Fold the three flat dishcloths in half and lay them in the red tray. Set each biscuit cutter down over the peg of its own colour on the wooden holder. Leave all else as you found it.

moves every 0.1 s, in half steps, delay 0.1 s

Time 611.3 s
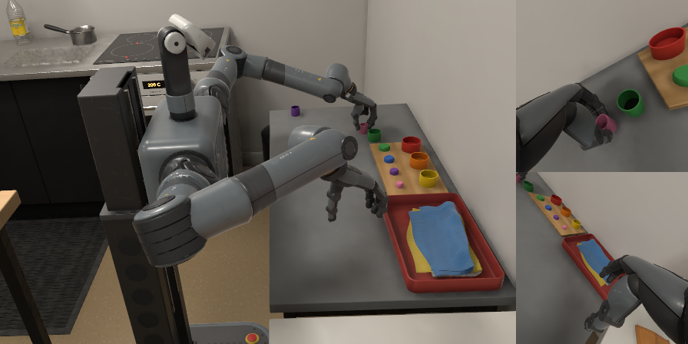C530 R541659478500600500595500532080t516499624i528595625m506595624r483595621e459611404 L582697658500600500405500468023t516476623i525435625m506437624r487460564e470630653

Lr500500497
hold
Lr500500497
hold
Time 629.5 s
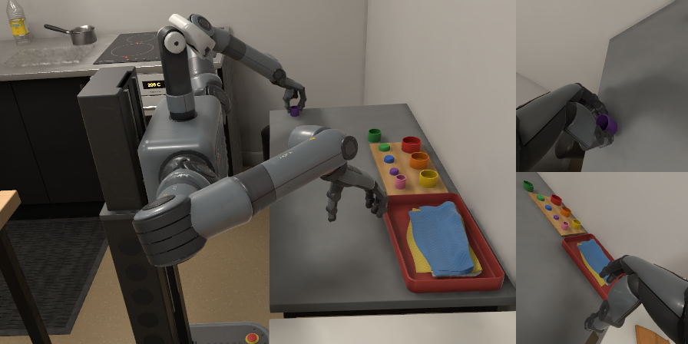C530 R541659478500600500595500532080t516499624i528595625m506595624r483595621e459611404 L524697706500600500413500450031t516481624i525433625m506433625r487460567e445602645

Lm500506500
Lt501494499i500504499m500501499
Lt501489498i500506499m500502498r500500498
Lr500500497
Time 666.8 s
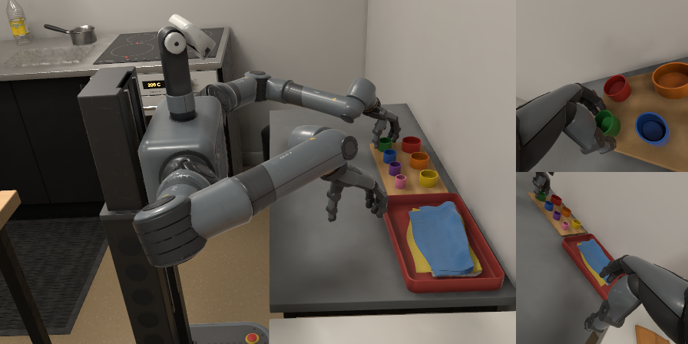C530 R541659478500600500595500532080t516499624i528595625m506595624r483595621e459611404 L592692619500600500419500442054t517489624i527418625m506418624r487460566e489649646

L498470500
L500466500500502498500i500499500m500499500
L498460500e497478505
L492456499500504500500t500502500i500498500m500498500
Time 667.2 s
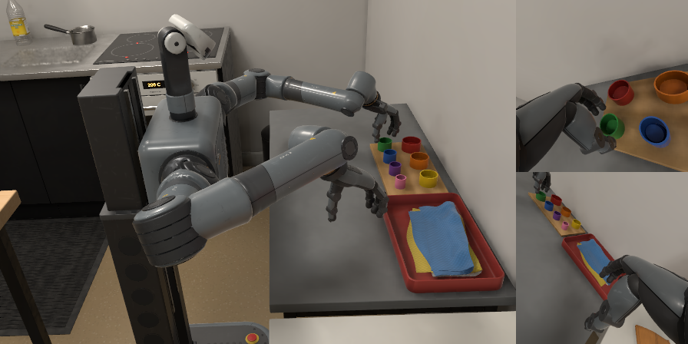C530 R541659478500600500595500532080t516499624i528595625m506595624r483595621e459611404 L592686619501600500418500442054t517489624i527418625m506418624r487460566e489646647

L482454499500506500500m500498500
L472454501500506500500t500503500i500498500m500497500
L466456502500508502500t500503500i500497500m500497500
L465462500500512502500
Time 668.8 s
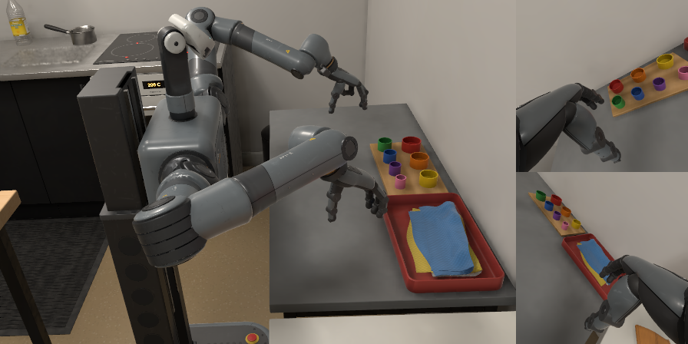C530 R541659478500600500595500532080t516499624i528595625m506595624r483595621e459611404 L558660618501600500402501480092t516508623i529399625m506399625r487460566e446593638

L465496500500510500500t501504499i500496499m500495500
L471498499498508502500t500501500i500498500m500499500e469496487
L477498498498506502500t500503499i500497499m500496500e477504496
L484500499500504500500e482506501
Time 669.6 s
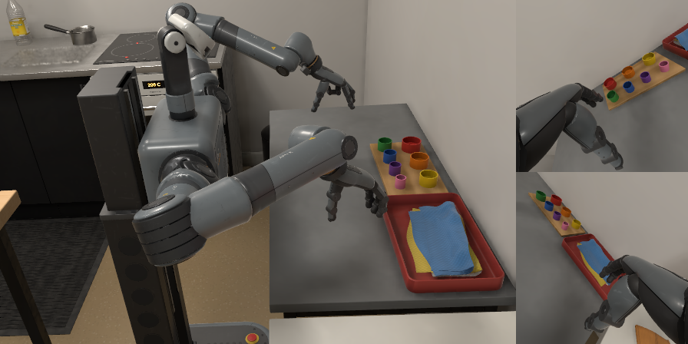C530 R541659478500600500595500532080t516499624i528595625m506595624r483595621e459611404 L549659618501600500401501488096t517513622i529394623m506393625r487460566e438591635

hold
L498500500
hold
hold
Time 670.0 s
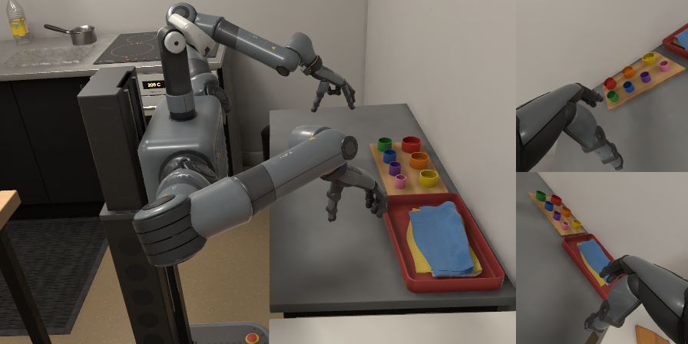C530 R541659478500600500595500532080t516499624i528595625m506595624r483595621e459611404 L549659618501600500401501488096t517513622i529394623m506393625r487460566e438591635

hold
hold
hold
hold
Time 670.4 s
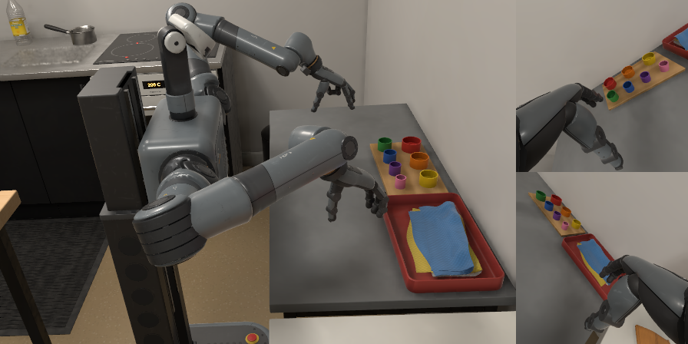C530 R541659478500600500595500532080t516499624i528595625m506595624r483595621e459611404 L549659618501600500401501488096t517513622i529394623m506393625r487460566e438591635

hold
hold
hold
hold
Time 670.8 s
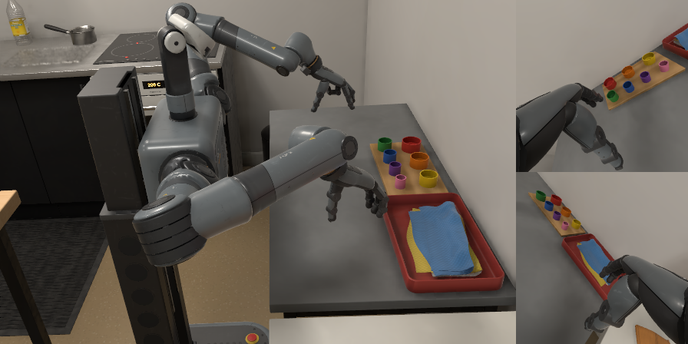C530 R541659478500600500595500532080t516499624i528595625m506595624r483595621e459611404 L549659618501600500401501488096t517513622i529394623m506393625r487460566e438591635

done
